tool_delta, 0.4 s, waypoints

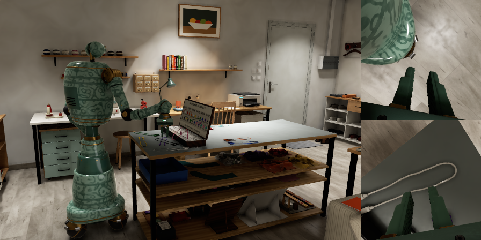R -104 500 1907, -1 99 -17, -100 0 2, 24. L -849 849 2471, -12 98 -15, -79 0 61, 20. Base. Camera 1404, 0 20 98, 100 -1 0

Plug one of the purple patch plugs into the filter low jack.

R407530511505550487500 L500500500
